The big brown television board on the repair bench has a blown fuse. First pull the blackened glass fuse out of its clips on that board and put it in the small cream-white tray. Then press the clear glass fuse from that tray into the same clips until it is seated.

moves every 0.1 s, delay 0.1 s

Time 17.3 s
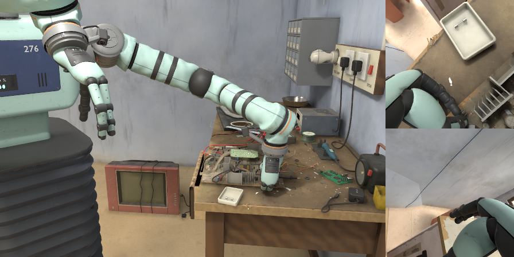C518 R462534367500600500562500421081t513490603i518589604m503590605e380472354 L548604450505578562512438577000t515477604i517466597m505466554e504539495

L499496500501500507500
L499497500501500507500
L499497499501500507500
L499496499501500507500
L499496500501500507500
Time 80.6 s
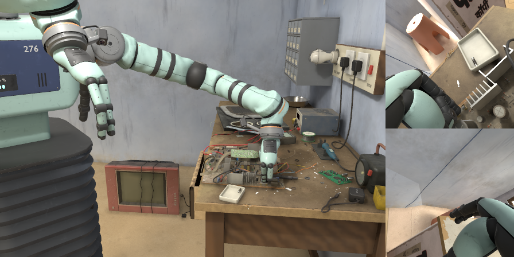C518 R461534367500600500562500421081t513490603i518589604m503590605e380472354 L548600452503598521512479597000t517463567i514460605m505463562e500536514

hold
L499499501
hold
hold
L499500501
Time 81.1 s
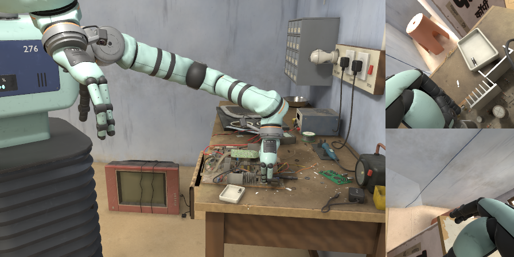C518 R461534367500600500562500421081t513490603i518589604m503590605e380472354 L548600452503598521512479597000t517463567i514459605m505463562e500536514

hold
L499501502
L500502502
hold
hold
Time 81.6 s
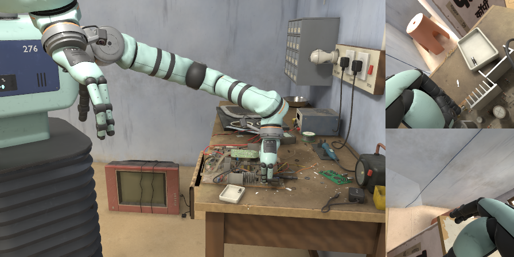C518 R461534367500600500562500421081t513490603i518589604m503590605e380472354 L548600452503598520512479597000t517463567i514460604m505463562e500536514

hold
hold
hold
hold
Li500498501
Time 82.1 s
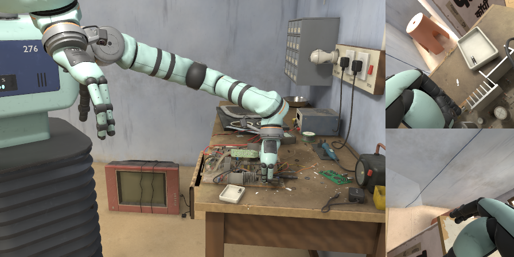C518 R461534367500600500562500421081t513490603i518589604m503590605e381472354 L548600452503598521512479597000t517463567i515461604m505463562e500536514

hold
Li499497501
L498501501i499496501
L498502501
hold
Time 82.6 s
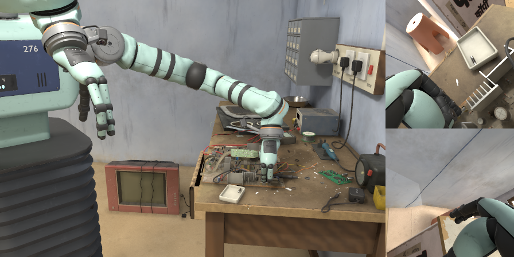C518 R461534367500600500562500421081t513490603i518589604m503590605e380472354 L548601452503598521512479597000t517463567i515462604m505463562e500536514

L499502501
hold
hold
Li499494502
L499502501499500500500
L499503501497500500500i499493502
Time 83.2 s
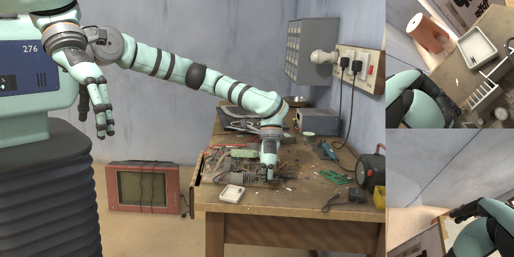C518 R461534367500600500562500421081t513490603i518589604m503590605e381472354 L548601452503598521512479597000t517463568i515463604m505463562e500536514

L499504502496500500500i499492502
L499504502495500501500
L499504502496500501500i499492502
hold
Li498490503
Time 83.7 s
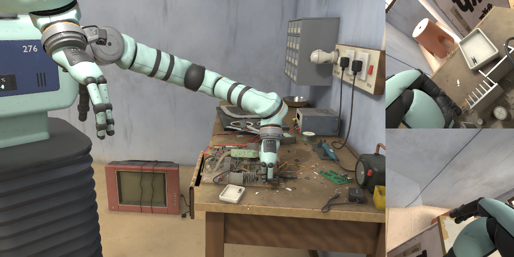C518 R461534367500600500562500421081t513490603i518589604m503590605e381472355 L548601452502599513512486598000t517463567i515463604m505463562e499538515

Li498489503
Li498491503
Li498489503
L499505502499500500500
L499506502498500500500i498489503
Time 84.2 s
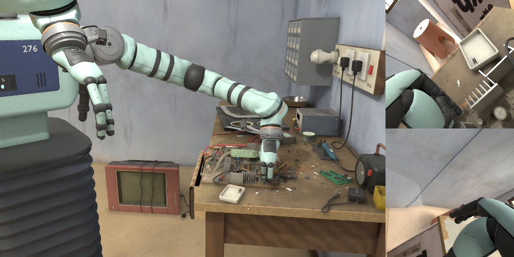C518 R461534367500600500562500421081t513490603i518589604m503590605e381472355 L548601452502599513512487598000t517463567i515462604m505463562e499538515

L499506503497500500500
L499507503497500501500
L499507503498500501500i498489503
Li498488503
Li498488503
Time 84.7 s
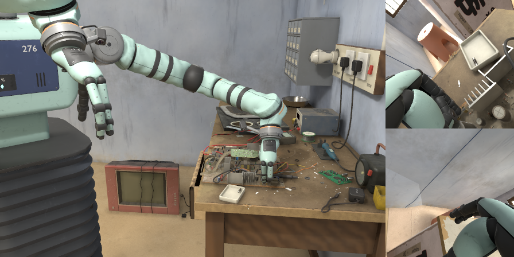C518 R461534367500600500562500421081t513490603i518589604m503590605e381472355 L548601452502600508512492599000t517463567i515461604m505463562e498539516

Li498486504
Li499496501
Li501507499
L499504501i502511497
L499502500i501508498
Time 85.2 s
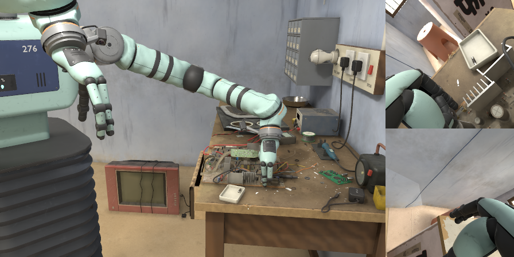C518 R461534367500600500562500421081t513490603i518589604m503590605e381472355 L548601453502600509512491599000t517463567i513452607m505463562e498539516

L499500499t501500501i501507498
L499497498i501504499
L498495497
L497493496i500502499
L497491497t500500499i500501500
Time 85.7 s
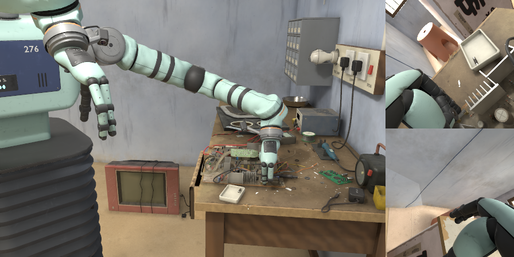C518 R462534367500600500562500421081t513490603i518589604m503590605e380472354 L548601452501600509512491599000t518463568i515460605m505463562e498539516

L498488498i500499500
L497485501499491500500
L495483506497479500500
L493484508497471499500i500501500
L492487507497467499500i500502500
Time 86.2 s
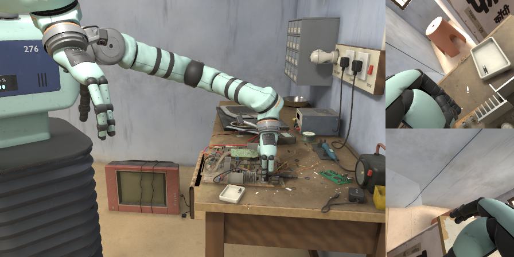C518 R462534367500600500562500421081t513490603i518589604m503590605e380472354 L547595452500600507497493600000t518463567i515460604m505463562e497534522

L491491505498465500500i500501500
L491494503498464500500i500499500e497477512
L492495502498464500500e497490507
L493495501498464499500e496504505
L494495500499464498500e496515502
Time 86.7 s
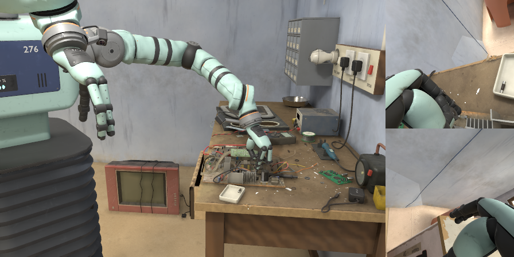C518 R461534367500600500562500421081t513490603i518589604m503590605e380473354 L543591454498600503437496577000t518463567i515461604m505463562e495521531

L495495500499464498500i500499501e498523496
L496494498498464498500
L496496497499464498500
L497496498500474499500i499499500
hold
